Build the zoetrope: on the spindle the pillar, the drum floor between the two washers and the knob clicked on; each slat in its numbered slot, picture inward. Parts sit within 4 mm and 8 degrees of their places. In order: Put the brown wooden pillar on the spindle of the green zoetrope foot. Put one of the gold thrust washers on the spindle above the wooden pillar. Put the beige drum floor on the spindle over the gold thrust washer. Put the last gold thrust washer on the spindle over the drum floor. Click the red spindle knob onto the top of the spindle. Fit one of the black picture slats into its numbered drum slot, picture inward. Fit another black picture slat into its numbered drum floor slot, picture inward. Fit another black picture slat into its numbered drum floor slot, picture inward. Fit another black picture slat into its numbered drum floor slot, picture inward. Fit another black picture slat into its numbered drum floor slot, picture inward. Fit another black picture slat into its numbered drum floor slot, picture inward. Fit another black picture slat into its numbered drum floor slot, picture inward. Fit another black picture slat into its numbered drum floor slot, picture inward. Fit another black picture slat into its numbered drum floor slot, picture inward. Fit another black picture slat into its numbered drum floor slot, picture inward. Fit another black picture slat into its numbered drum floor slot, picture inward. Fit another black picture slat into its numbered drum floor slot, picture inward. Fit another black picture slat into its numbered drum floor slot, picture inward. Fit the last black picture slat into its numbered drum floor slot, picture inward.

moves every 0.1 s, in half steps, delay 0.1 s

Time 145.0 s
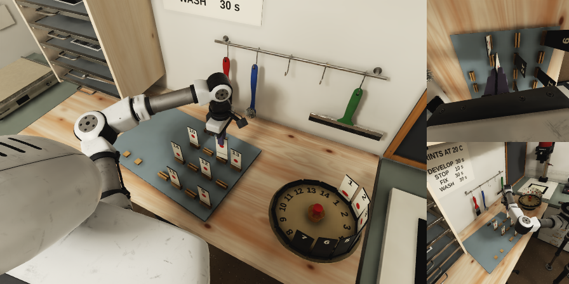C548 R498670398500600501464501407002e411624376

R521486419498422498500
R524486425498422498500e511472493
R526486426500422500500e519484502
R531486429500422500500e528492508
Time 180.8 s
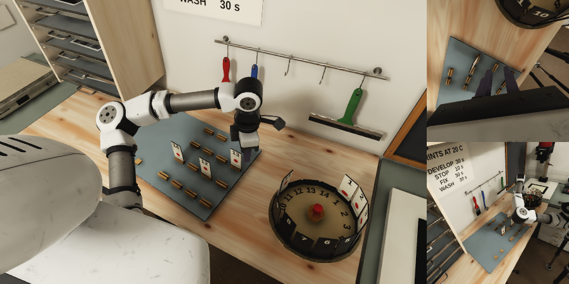C548 R510661379501600500494500400026e422624380

R401534551498576502500e404512466
R405536552498572500500e410514463
R416538546500554500500e425524468
R430538536500534502500e442514470
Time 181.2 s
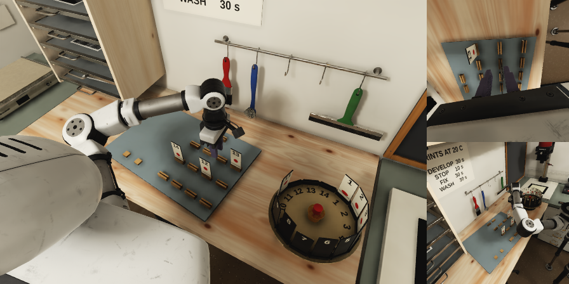C548 R491667389501600500450500413026e406626375

R454540525500518502500e461496474
R474536514
R489528505500502500500
R497520503
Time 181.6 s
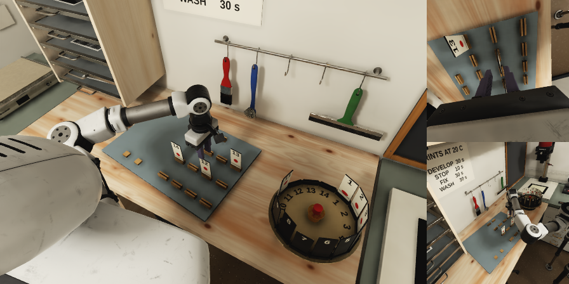C548 R483675393500600500440500420026e397628369

R500512500
R502506500
R500502500
hold
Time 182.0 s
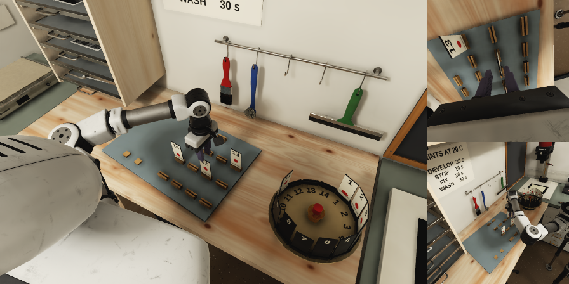C548 R482678394500600500440500420026e396630369

hold
hold
R502512500
R502526498
R500538498
